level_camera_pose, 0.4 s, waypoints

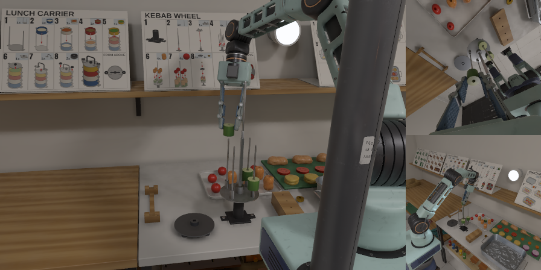R 85 290 965, -10 93 -37, 97 0 -25, 34. Base. Camera 603, 0 32 95, 100 -1 0
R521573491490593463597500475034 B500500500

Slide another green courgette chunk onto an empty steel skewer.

R521595491490593464597500475029
